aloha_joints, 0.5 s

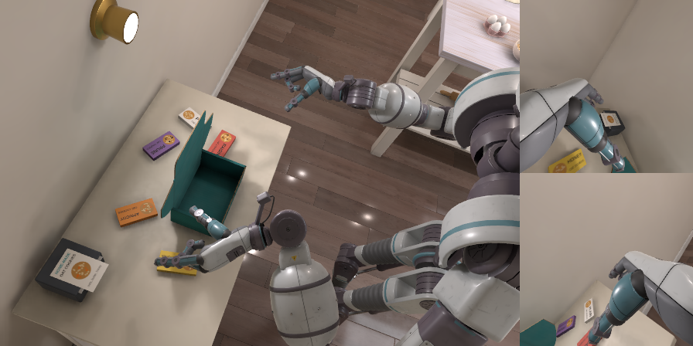R joints -2 40 -1 138 3 -54 114, 572 -279 199, 70 57 -43, 62 -79 -3, 83, tips 21 -14 152, 22 126 154, 8 54 95. L joints 26 47 -26 134 -15 -94 142, 636 331 251, 89 -11 -44, -11 -99 4, 85, tips 21 14 152, 22 -129 153, 8 -54 93. Torso joints 542. Base. Camera 504 646 1112, 2 -55 -84, -92 -34 20
[0.458, 0.814, -0.452, 2.338, -0.254, -1.636, 2.486, 0.72, 0.021, 0.014, 0.152, 0.022, -0.129, 0.153, 0.008, -0.054, 0.093, -0.035, 0.698, -0.018, 2.407, 0.046, -0.934, 1.996, 0.70, 0.021, -0.014, 0.152, 0.022, 0.126, 0.154, 0.008, 0.054, 0.095, 0.542, 0.000, 0.000, 0.000]

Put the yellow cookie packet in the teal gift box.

[0.462, 0.786, -0.474, 2.308, -0.260, -1.670, 2.467, 0.61, 0.021, 0.006, 0.153, 0.021, -0.117, 0.155, 0.008, -0.054, 0.093, 0.034, 0.715, -0.081, 2.353, 0.081, -0.904, 1.959, 0.63, 0.021, -0.009, 0.153, 0.021, 0.121, 0.154, 0.008, 0.055, 0.093, 0.542, 0.000, 0.000, 0.000]
